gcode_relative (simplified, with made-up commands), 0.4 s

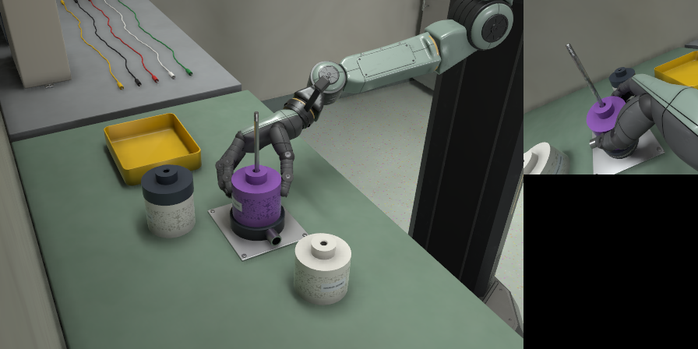R 581 -173 908, 67 47 -57, 57 -82 0, 79, tips 20 8 149, 27 104 150, 5 107 150, -16 103 146. Camera 1242 373 1516, -64 -52 -56, -63 78 0

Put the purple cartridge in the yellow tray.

G91 G1 X0.0 Y0.2 Z10.0 A0.0 B0.0 C0.0 S63.3
M100 (thumb) 0.0 0.9 -0.8
M100 (index) -0.9 -2.5 -1.0
M100 (middle) 0.0 -2.4 -0.7
M100 (ring) 0.3 -1.1 0.1
